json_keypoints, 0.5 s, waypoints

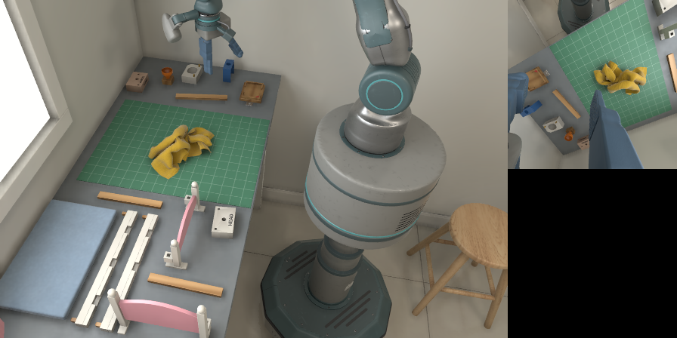R 465 230 258, 0 0 -100, 0 100 0, 90. Base. Camera -419 785 958, 52 -44 -73, -61 -79 5
{"arm": {"points": [465.1, 230.4, 378.1, 464.8, 175.2, 258.2, 464.8, 285.2, 258.0]}, "base": [0.0, 0.0, 0.000]}

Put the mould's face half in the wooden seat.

{"arm": {"points": [465.4, 230.4, 377.8, 465.3, 175.3, 257.9, 465.3, 285.3, 257.8]}, "base": [61.4, -24.4, 0.013]}
